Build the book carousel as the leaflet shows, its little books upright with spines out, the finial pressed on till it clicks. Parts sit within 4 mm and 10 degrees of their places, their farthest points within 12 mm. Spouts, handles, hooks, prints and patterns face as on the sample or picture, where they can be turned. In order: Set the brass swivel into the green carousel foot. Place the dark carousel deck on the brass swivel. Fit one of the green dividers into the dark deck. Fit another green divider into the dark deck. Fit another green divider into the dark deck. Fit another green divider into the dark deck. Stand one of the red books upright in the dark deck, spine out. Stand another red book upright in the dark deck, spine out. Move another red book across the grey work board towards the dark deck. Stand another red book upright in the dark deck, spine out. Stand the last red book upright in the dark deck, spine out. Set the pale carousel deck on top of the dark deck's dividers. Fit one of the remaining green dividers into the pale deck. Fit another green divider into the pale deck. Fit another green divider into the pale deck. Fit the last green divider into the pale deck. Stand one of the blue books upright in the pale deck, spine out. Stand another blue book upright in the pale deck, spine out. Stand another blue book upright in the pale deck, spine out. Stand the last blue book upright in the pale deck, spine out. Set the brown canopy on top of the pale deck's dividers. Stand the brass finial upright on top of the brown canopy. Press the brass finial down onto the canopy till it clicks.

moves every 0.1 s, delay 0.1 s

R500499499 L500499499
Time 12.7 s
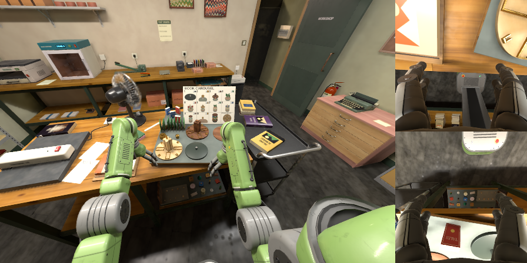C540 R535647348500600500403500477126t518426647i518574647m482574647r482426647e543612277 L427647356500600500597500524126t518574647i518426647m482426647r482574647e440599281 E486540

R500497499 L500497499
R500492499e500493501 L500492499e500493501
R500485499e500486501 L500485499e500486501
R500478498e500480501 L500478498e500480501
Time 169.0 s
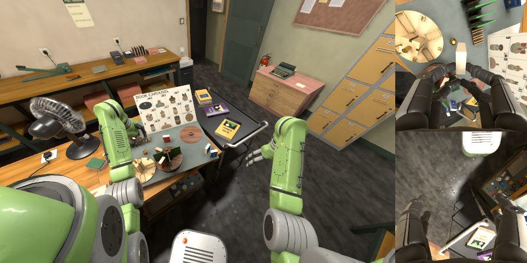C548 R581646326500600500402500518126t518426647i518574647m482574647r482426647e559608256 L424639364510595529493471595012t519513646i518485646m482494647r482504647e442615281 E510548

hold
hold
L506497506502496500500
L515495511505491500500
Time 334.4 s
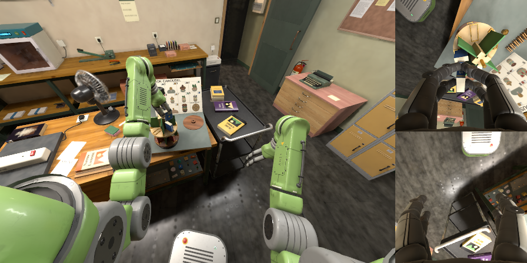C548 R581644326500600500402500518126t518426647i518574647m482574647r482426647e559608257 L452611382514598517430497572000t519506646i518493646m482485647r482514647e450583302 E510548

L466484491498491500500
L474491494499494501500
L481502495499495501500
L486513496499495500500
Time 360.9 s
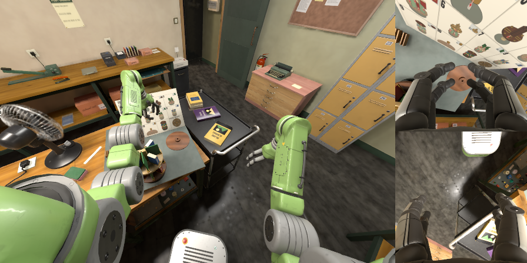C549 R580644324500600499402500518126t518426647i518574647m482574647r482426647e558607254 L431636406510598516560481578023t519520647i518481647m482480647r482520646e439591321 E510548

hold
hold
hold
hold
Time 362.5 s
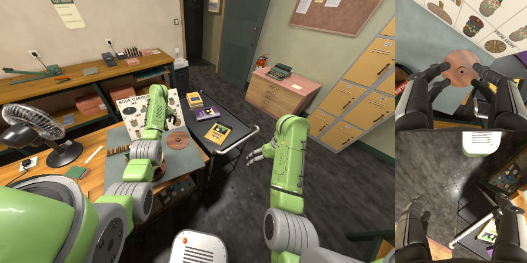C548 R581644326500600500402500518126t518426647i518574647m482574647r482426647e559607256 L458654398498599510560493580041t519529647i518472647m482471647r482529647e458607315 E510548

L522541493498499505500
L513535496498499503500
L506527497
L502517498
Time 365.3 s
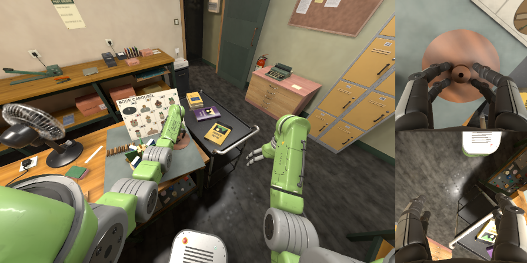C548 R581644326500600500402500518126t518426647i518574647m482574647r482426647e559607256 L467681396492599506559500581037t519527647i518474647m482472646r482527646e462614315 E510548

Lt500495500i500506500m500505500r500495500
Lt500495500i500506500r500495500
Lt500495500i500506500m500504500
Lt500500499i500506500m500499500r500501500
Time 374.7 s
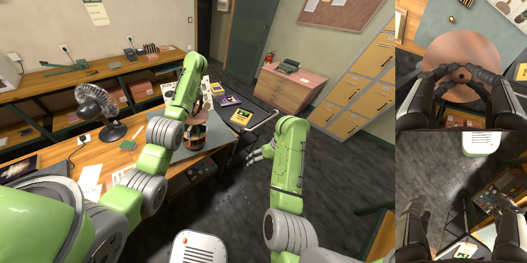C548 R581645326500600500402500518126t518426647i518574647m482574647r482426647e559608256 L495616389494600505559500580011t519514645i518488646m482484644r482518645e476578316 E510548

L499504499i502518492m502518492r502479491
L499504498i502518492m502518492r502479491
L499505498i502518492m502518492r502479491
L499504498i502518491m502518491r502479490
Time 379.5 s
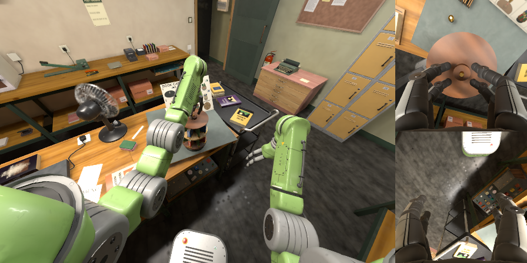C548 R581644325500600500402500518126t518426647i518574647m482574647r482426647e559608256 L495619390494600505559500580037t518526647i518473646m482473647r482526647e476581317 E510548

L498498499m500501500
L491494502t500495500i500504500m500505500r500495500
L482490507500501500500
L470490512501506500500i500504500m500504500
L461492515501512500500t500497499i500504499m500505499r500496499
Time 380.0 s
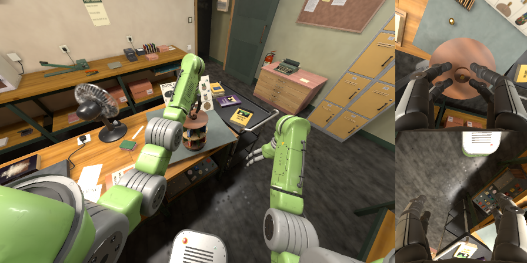C548 R580644326500600500402500518126t518426647i518574647m482574647r482426647e558608256 L490617392494600505561500579030t518522647i518476646m482477647r482523647e472578319 E510548

L454500516501517501500t500493498i500511498m500512497r500489497
R499499499 L452508516501520501500t500500501i500501500m500501500r500500501
L455519513501521501500t500502501m500497501r500502501
L460525511502522501500
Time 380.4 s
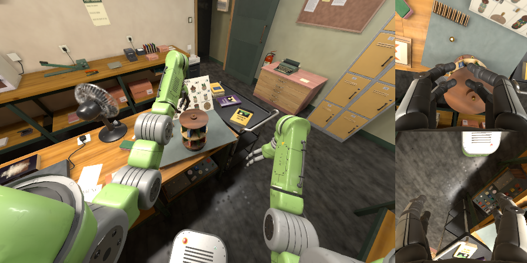C548 R581644325500600500402500518126t518426647i518574647m482574647r482426647e559608256 L471618400495600507579500561021t518519646i518482645m482483646r482518646e463578321 E510548

L467535507502523501500
L474541505502524501500
L480547503502524501500r500501500
L485549502502523501500
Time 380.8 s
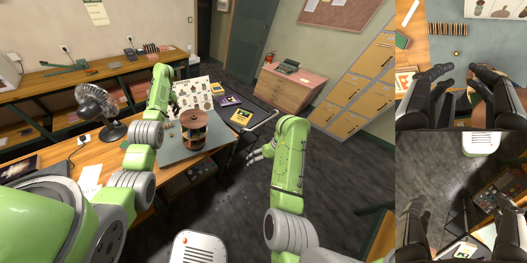C548 R581644325500600500402500518126t518426647i518574647m482574647r482426647e559607256 L458634404497599511595500531026t518521647i518479646m482479647r482521647e457589321 E510548

L489552501502522501500
L492551501502521500500
L495549500502519500500
L497544499502515500500
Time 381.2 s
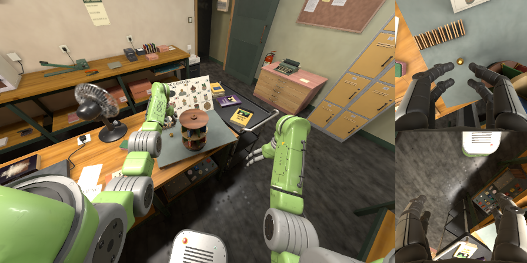C548 R581644326500600500402500518126t518426647i518574647m482574647r482426647e559607256 L454654405500599513600500502026t518521647i518479646m482479647r482521647e454597319 E510548

L499535498501509500500
L500525499501503500500
L501516499
L501510498
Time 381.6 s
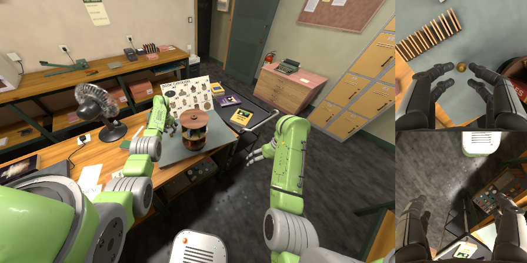C548 R581644325500600500402500518126t518426647i518574647m482574647r482426647e559607256 L453671405502599514599500488026t518521647i518479646m482479647r482521647e453604319 E510548

L500505498
hold
hold
hold
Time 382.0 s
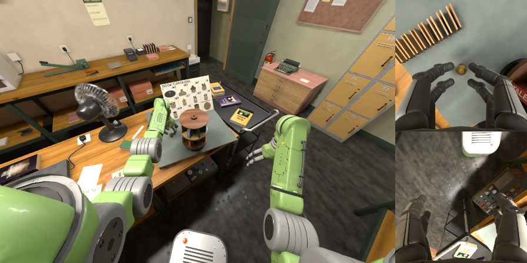C548 R581644326500600500402500518126t518426647i518574647m482574647r482426647e559607256 L453673405502599514599500488026t518521647i518479646m482479647r482521647e453605319 E510548

hold
hold
L501499498
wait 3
L501502499
L501507499
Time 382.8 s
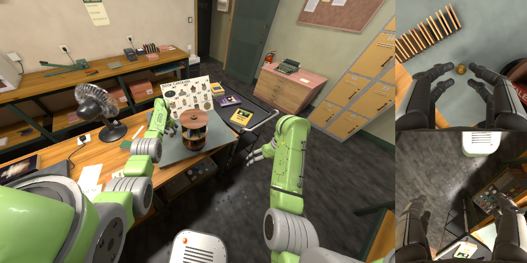C548 R581644326500600500402500518126t518426647i518574647m482574647r482426647e559608256 L454673405501599514599500488026t518521647i518479646m482479647r482521647e453605319 E510548

L500512498
L500515498
L500515498
L500511499
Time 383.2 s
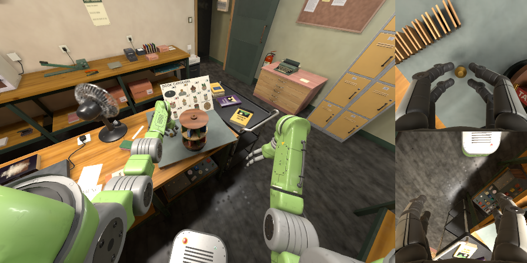C548 R581644326500600500402500518126t518426647i518574647m482574647r482426647e559608256 L454678405501599514599500488026t518521647i518479646m482479647r482521647e453606319 E510548

L500505498
hold
L500499498
hold
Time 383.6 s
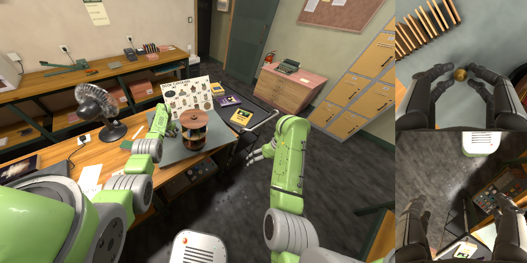C548 R581644326500600500402500518126t518426647i518574647m482574647r482426647e559608256 L454681405502599514599500488026t518521647i518479646m482479647r482521647e453607319 E510548

Lt500497500i500502501m500503500r500497500
Lt500495500i500504501m500506500r500495500
Lt500495500r500495500
Lt500495500i500506500m500506500r500495500
Lt500495500i500506500m500506500r500495500
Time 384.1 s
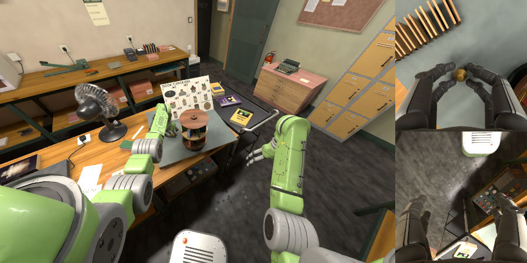C548 R581644326500600500402500518126t518426647i518574647m482574647r482426647e559607256 L454681405502599514599500488017t518516647i518483647m482484647r482517647e453607319 E510548

Lt500495500i500506500m500506500r500495500
Lt500495500i500506500m500506500r500495500
Lt500495500i500506500m500506500r500494500
Lt500495500i500506500m500506500r500494500
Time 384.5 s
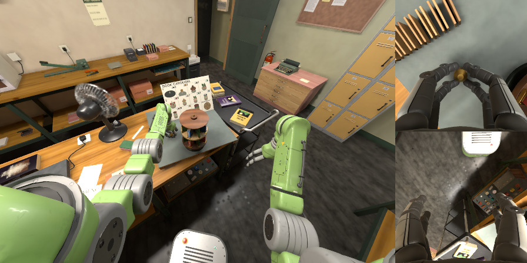C548 R581644326500600500402500518126t518426647i518574647m482574647r482426647e559607256 L454681405502599514599500488005t518510647i518489647m482490647r482512647e453607319 E510548

Lt500495500i500506500r500494500
Lt500498499i500504498m500504498r500497498
Lt500493497i500511495m500511495r500490495
Lt500488494i500517491m500518491r500484492
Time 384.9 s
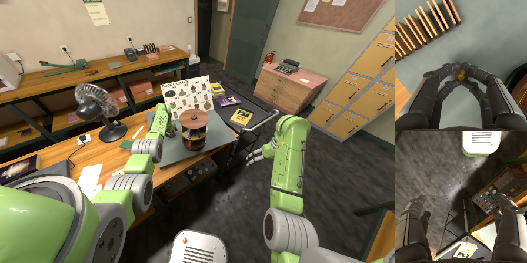C548 R581644326500600500402500518126t518426647i518574647m482574647r482426647e559607256 L454681405501599514599500488000t519507647i518493647m482494647r482507646e453607319 E510548

Lm500517492
L500497498t500491496i500513494m500513494r500487495
L500489498
L500479499
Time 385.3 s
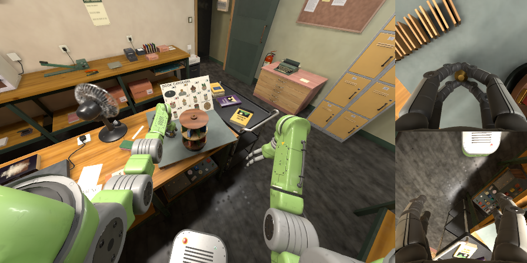C548 R581644325500600500402500518126t518426647i518574647m482574647r482426647e559607256 L454680405502599514599500488000t519506646i518494646m482495647r482507647e453607319 E510548

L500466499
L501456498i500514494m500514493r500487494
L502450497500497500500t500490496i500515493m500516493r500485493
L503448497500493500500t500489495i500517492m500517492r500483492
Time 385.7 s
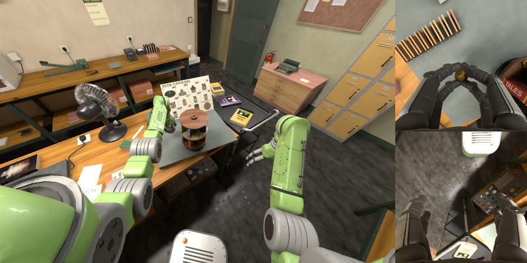C548 R581644325500600500402500518126t518426647i518574647m482574647r482426647e559607256 L454666405501599515599500488000t519506646i518494647m482495647r482506647e453604318 E510548

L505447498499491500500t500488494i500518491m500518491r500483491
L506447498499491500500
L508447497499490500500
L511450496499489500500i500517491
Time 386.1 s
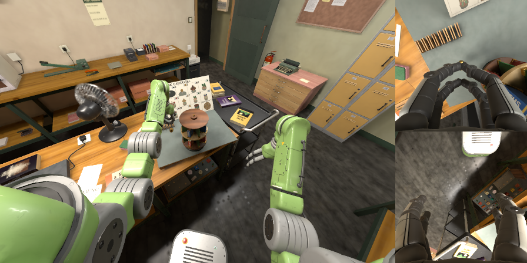C548 R581644326500600500402500518126t518426647i518574647m482574647r482426647e559607256 L456644404500599515600500501000t519505646i518495647m482495647r482506646e455596318 E510548

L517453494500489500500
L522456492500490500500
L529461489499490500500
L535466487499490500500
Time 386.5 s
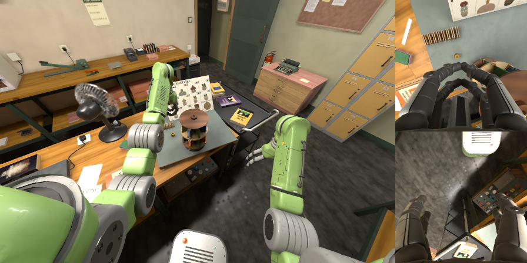C548 R581644326500600500402500518126t518426647i518574647m482574647r482426647e559607256 L465623402497599514598500519000t519505646i518495647m482495647r482506646e460584319 E510548

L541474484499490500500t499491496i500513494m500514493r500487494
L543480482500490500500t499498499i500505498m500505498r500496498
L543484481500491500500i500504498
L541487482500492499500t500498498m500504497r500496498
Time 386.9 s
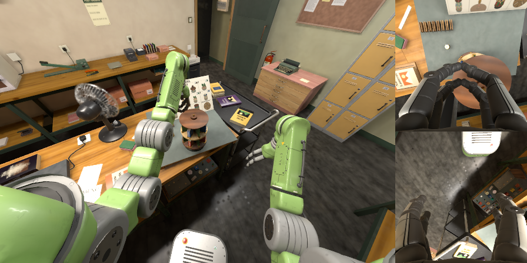C548 R581644326500600500402500518126t518426647i518574647m482574647r482426647e559607256 L483614395495599514595500533000t518506647i518494647m482495647r482507647e469580315 E510548

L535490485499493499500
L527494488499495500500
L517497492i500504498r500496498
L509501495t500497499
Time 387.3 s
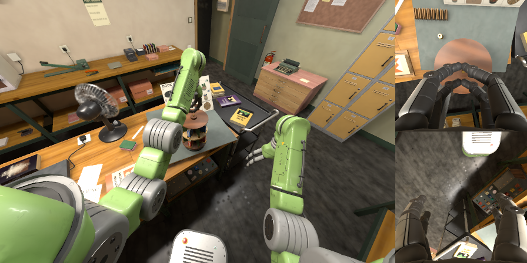C548 R581644326500600500402500518126t518426647i518574647m482574647r482426647e558608256 L495611390494599513592500540000t518507646i518494646m482494646r482507646e475578314 E510548

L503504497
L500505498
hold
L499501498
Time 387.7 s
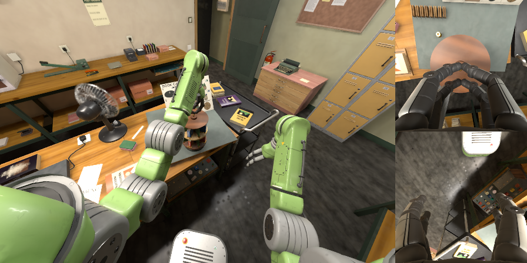C548 R581644326500600500402500518126t518426647i518574647m482574647r482426647e559607256 L496613390494599513592500539000t518507646i518494646m482494646r482507646e476579313 E510548

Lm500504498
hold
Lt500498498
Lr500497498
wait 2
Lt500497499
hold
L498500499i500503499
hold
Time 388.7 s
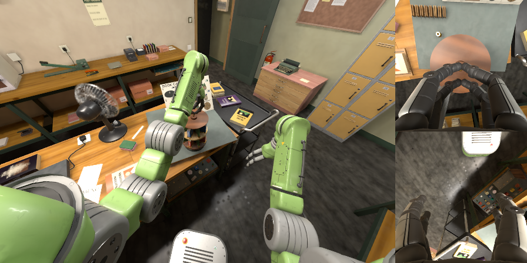C548 R581644326500600500402500518126t518426647i518574647m482574647r482426647e559608256 L496613390495599513592500539000t518507646i518494646m482494646r482507646e476579313 E510548

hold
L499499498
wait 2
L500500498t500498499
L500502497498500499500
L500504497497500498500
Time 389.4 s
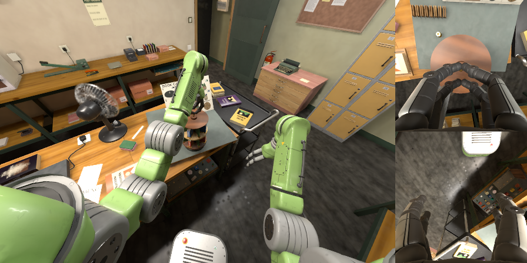C548 R581644326500600500402500518126t518426647i518574647m482574647r482426647e559608256 L496613389495599513592500539000t518507646i518494646m482494646r482507646e476579313 E510548

L499504498
L499505498
L499504498
L500504498
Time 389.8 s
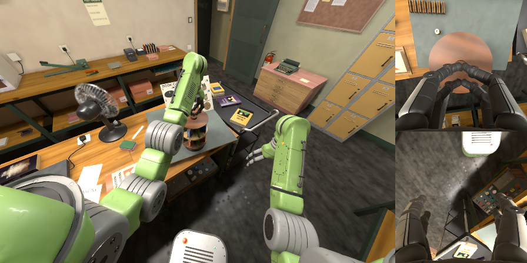C548 R581644326500600500402500518126t518426647i518574647m482574647r482426647e559607256 L496615389496599510592500539000t518507646i518494646m482494646r482507646e475580314 E510548

L500504498
L499504498
L499504499t500497499
L499505499
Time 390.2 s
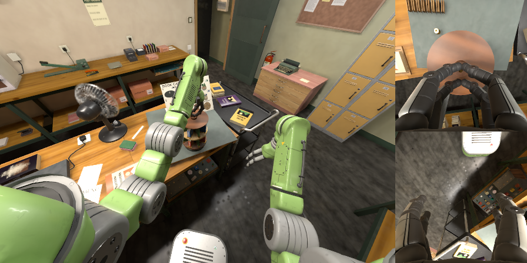C548 R581644326500600500402500518126t518426647i518574647m482574647r482426647e559608256 L496617389496599510592499539000t518507646i518494646m482494646r482507646e475582314 E510548

hold
Lm500503498
hold
hold
Lt500499499i500502498m500502499r500498499
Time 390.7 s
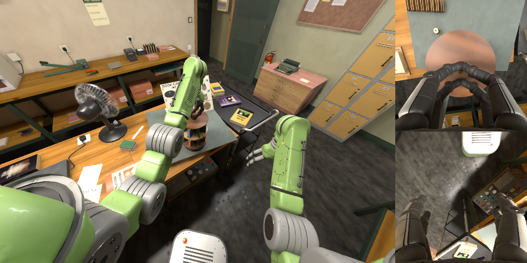C548 R581644326500600500402500518126t518426647i518574647m482574647r482426647e559608256 L496619389496599510592499539000t518507646i518494646m482494646r482507645e475583313 E510548

Lt500504500i500496500m500496500r500504500
Lt500511501i500488501m500488501r500511501
Lt500512501i500486501m500485501r500513501
Lm500489501
Lt500503500i500495500r500505500
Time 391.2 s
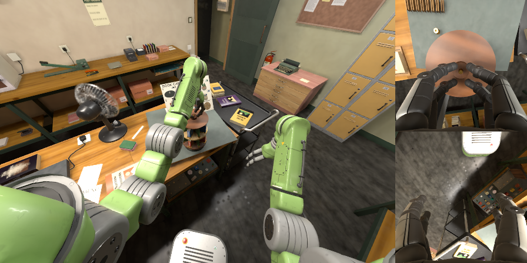C548 R581644326500600500402500518126t518426647i518574647m482574647r482426647e559607256 L496619389496599510592499539021t518519647i518482647m482481647r482519646e475583313 E510548

L499497498m500499500r500501500
L499490498
L499485499t500499500i500501500m500501500r500499500
L500484499
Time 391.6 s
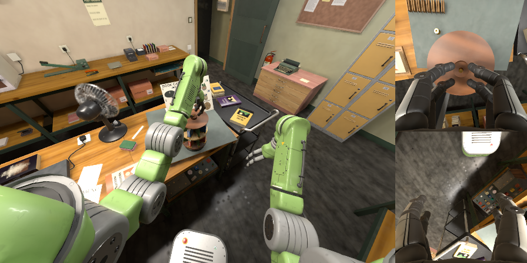C548 R581644326500600500402500518126t518426647i518574647m482574647r482426647e559608256 L496616389496599510592499539023t518520647i518481647m482480647r482520646e475582313 E510548

L500488498
Lm500501500
Lm500501500r500499500
hold
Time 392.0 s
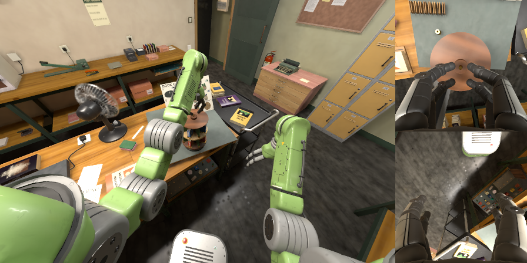C548 R581644326500600500402500518126t518426647i518574647m482574647r482426647e559608256 L496613389496599510592499539021t518519647i518481647m482482647r482518646e475578314 E510548

hold
L499499497t500495500i500505500m500505500r500496500
L500499496
L501499494t500495500i500505500m500505500r500496500
L502499493t500495500i500506500m500505500r500496500
L502500492t500495500i500505500m500505500r500496500
